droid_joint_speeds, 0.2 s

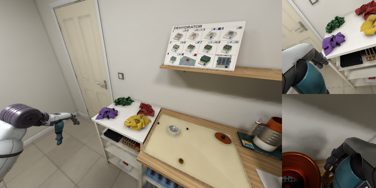R joints 72 61 -45 55 41 -69 44, 760 -837 221, 2 -3 -100, 59 -80 4, 31, tips 20 33 153, 34 84 155, 9 84 155. L joints -9 46 43 131 53 -91 15, 418 551 211, 0 0 -100, -98 -18 0, 119, tips 21 14 152, 30 -130 154, 6 -130 154. Torso joints 555. Base. Camera 135 22 683, 86 22 -47, 25 -97 0

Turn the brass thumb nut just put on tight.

[-0.09, 0.13, 0.14, -0.15, 0.94, 0.54, -1.68, 0.74, 0.000, 0.000, 0.000, 0.000, 0.000, 0.000, 0.000, 0.000, 0.000, 0.00, 0.00, 0.00, 0.01, 0.00, 0.00, 0.00, 0.00, 0.000, 0.000, 0.000, 0.000, 0.000, 0.000, 0.000, 0.000, 0.000, 0.001, 0.000, 0.000, 0.00]
